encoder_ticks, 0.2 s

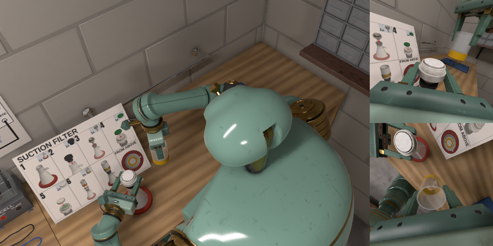R joints 66 16 -65 98 120 -142 -109, 428 -51 253, -1 -1 -100, 83 -56 0, 58. L joints 8 16 -17 86 -85 57 -109, 465 67 169, 44 -90 1, -90 -44 0, 57. Torso joints 430. Camera -132 327 1187, 47 -43 -77, -73 -68 -7
2797,2233,1313,3167,3416,438,808,58,2143,2231,1857,3032,1080,2695,803,57,430

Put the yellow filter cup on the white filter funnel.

2851,2136,1290,3060,3405,467,760,54,2145,2229,1856,3020,1079,2697,794,47,431
